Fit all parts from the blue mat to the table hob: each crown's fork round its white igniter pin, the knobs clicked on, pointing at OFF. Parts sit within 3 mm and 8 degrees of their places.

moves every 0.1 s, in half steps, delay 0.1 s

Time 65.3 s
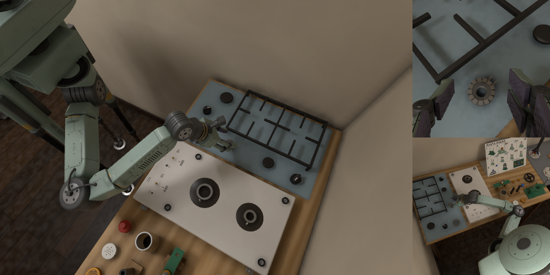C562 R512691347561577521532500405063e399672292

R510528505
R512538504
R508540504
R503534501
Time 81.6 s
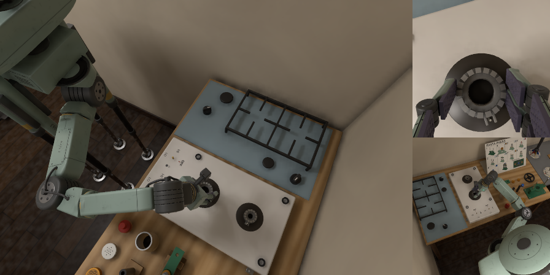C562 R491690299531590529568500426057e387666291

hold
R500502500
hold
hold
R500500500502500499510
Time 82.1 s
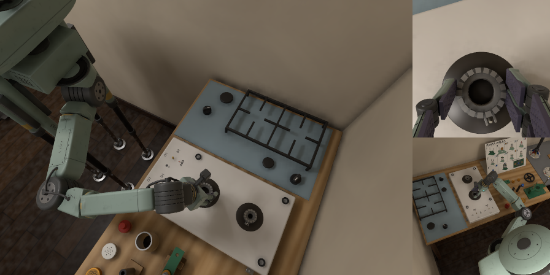C562 R490692299531590529568500426057e387667291

hold
R500500500500500500500
hold
hold
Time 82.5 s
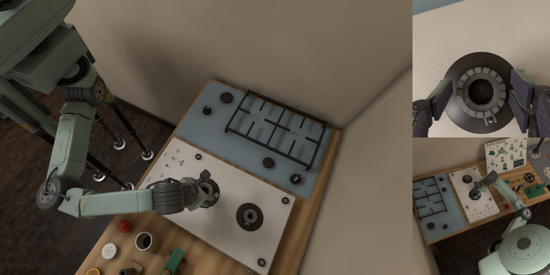C562 R490692299532590529568500426067e386667291

hold
R503482501
R508466504500500500497
R531464514502502499500
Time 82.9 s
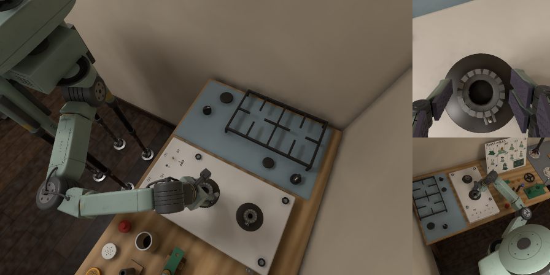C562 R491691299531590529568500426067e387666291

R559474528501506497500
R582486538503512497500e568494505
R593494545502514495500e571496508
R595500546504516494500e568498512
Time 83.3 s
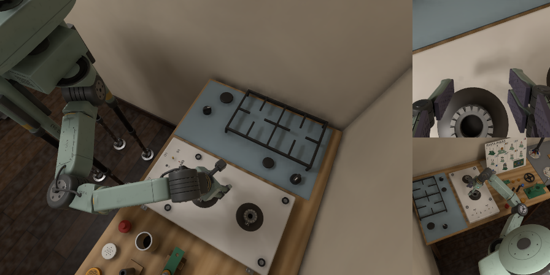C562 R504685305534589529563501422064e397662291

R598500548504516492500
R598500548504516492500
R595500544502516493500
R595500544502516493500
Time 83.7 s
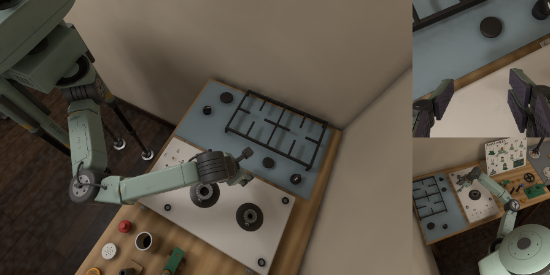C562 R524685315541587527554501416064e412661294

R592504543502516493500
R579510537502514493500
R567514531502512495500
R548520521501510496500
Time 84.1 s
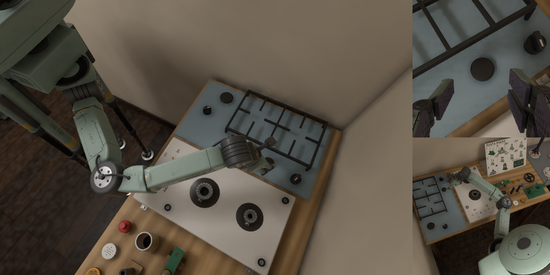C562 R541686323546585524546500411064e426659300

R535526515501506496500
R518524508
R507518502
R500510500500502500500
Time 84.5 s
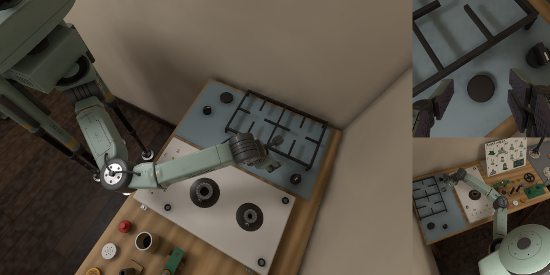C562 R549691327549584523542500409064e431661303

hold
R500500500
hold
R502502499
R505514502
R508528505
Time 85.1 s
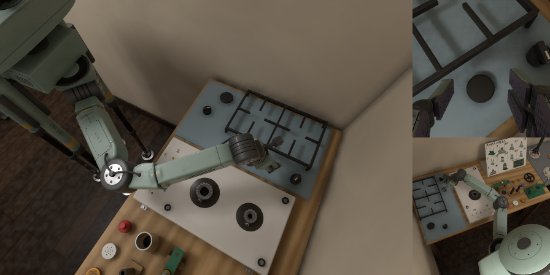C562 R549692326549584523542500409064e431662303

R509538507
R506540504
R503534501
R500524500
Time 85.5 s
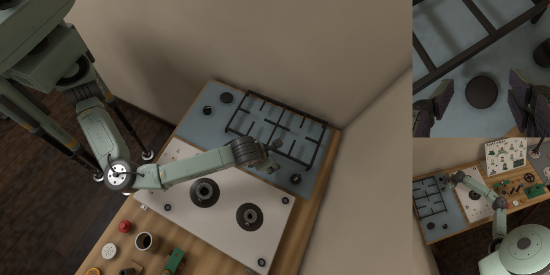C562 R550699328549584523542500409064e432665303

R500512500
R500504500
hold
R500500500500500500476
hold
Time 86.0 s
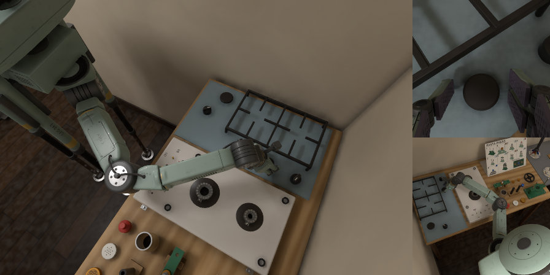C562 R551702328549584523542500409064e432667303

hold
hold
hold
hold
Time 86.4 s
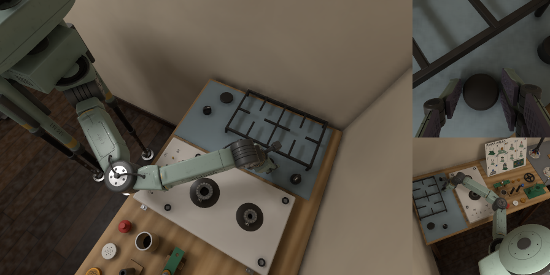C562 R551702328549584523542500409043e432667303

hold
R500500500500500500495
hold
hold
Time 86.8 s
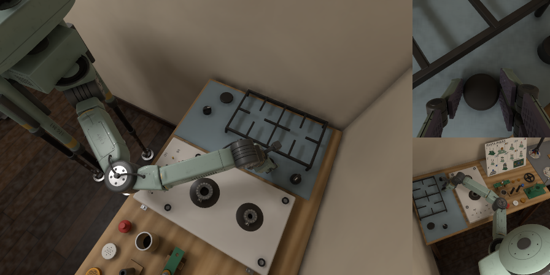C562 R551702328549584522542500409043e432667303

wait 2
R500480500500502500500
R499460498500506500500
R495442493500518500500
R493438486500528500500
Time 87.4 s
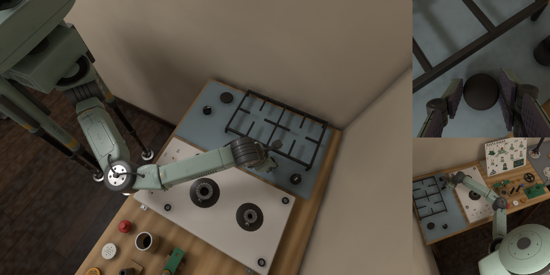C562 R551698327550584521540500408043e432665303

R488440472500536500500
R485452463500538500500
R479464452500538500500
R475474447500538500500
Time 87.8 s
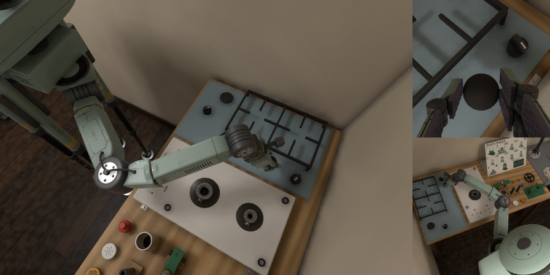C562 R548686322554584509516500401043e429656301

R473486444500538500500e474490488
R473494444500540500500e473492489
R474498441500540500500
R472498440500538500500
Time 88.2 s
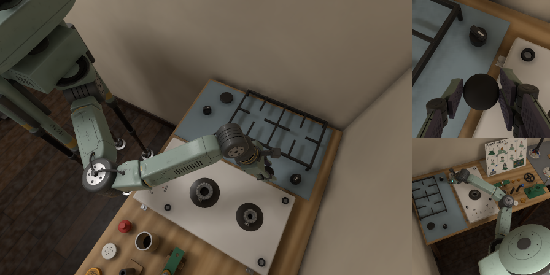C562 R543682311554584494488500401043e423653299

R471500438500540500500
R472500440500540500500
R471500443500538500500
R470500441498540501500
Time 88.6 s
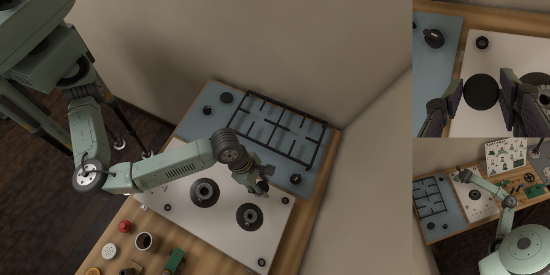C562 R537682298550584479460501408043e419650297

R473502442499538503500
R473502444501538502500
R475504447500532500500
R477506455500524500500
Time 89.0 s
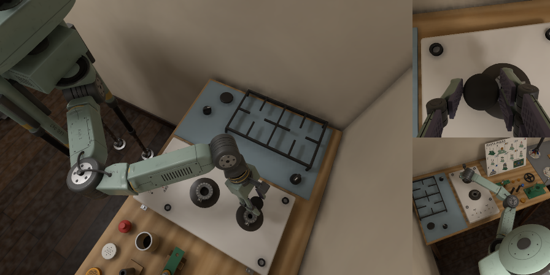C562 R531683286542584466436500423043e417648297

R485510469500514500500
R492510484500508500500
R495508493
hold
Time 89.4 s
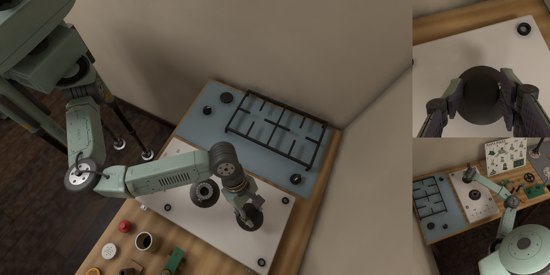C562 R527684279537584461427500432043e416648296

R500500500
hold
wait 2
R501504502
R501510502
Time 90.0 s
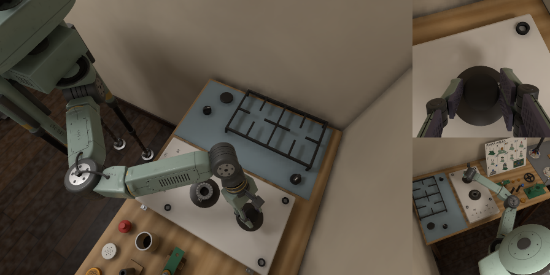C562 R527685278537584460427500432043e416648296

R501514502
R500512500
R500512500
R500510500
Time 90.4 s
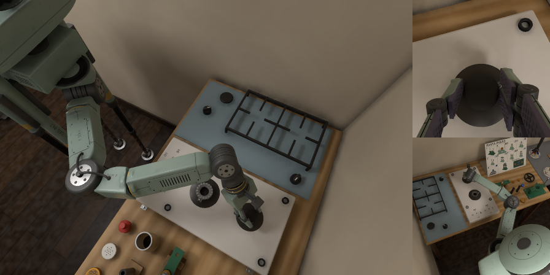C562 R527687279537584460427500432043e415649296

R500506500
hold
hold
R500500500500500500510
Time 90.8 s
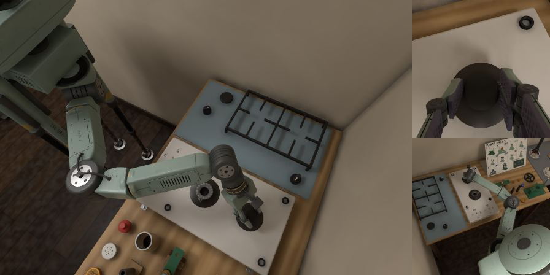C562 R527689279537584460427500432043e415650296

hold
hold
hold
hold
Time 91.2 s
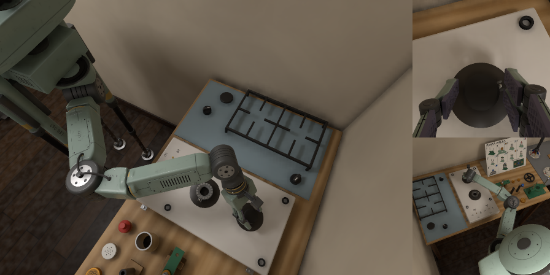C562 R527689279537584460427500432053e415650296

hold
R499482504
R498466513500500500526
R495466540500498500500
R492480567500496500500
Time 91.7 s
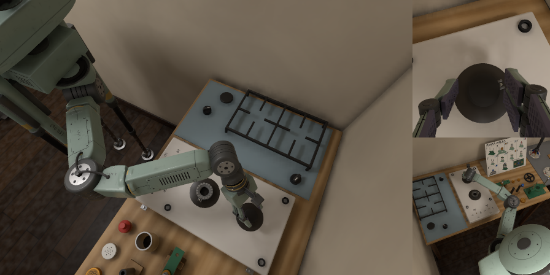C562 R527684281537584460427500432056e415648296

R491490588500492500500
R489494600500488500500
R489498606500484500500
R489500604500484500500
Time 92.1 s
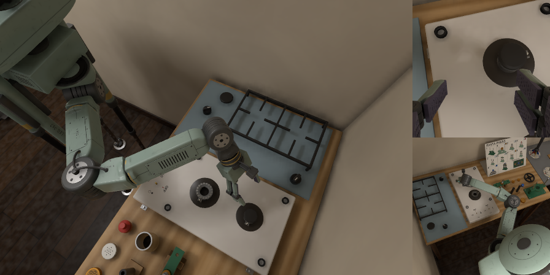C562 R525682297540584462431500428079e415646296

R488502608501484502500
R489500606501484502500e520500508
R490500608501484502500e527504509
R489500606500484500500e527498511
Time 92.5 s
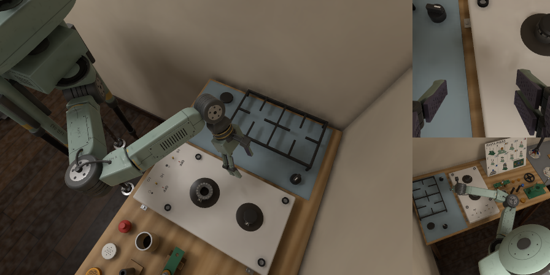C562 R523682319543584467439500420079e418645297

R489500606500484500500
R489502604501484502500
R489502606503484501500
R489500604502484499500
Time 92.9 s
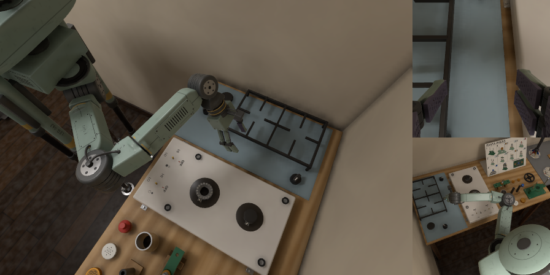C562 R520682345547584472450499413079e424644300

R489500604500484500500
R488500608500484500500
R488502608500484500500
R489500606501484502500
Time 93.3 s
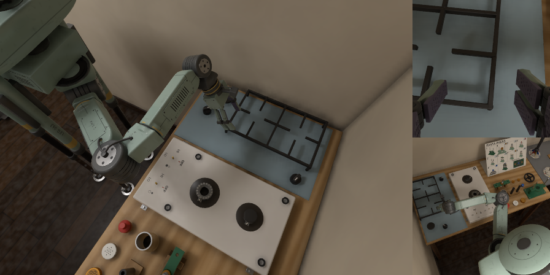C562 R518682364550584477459500409079e434642306

R489500604501484502500
R489502604502484499500
R489506598502484499500
R490510589500486500500
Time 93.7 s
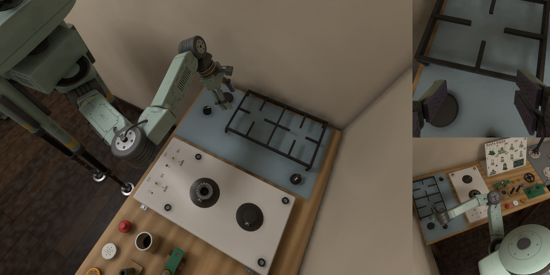C562 R515683390552584484472500404079e446640316

R492520573500488500500
R495530557502492499500
R496534536
R497532520500496500500
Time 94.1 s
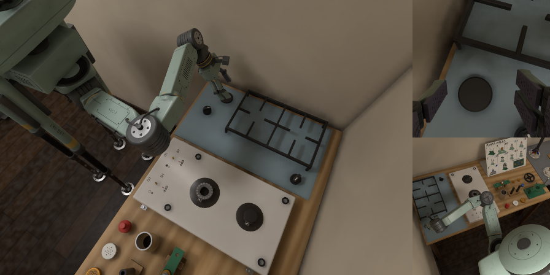C562 R514686403553584488478500402079e454640324

R499524509
R499516503
R500506500
hold
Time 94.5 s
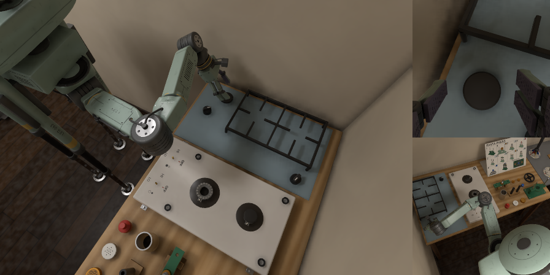C562 R513692406554584489480500402079e456642326

hold
R504514499
R508530497
R508540497
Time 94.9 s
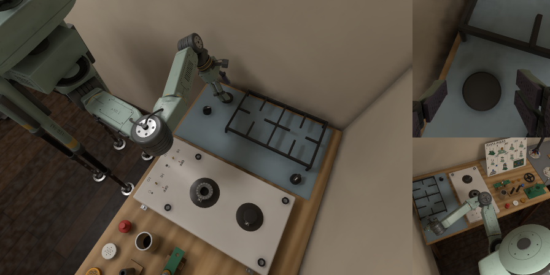C562 R514694406554584489480500402079e456643326

R506540498
R502534499
R500524500
R500512500
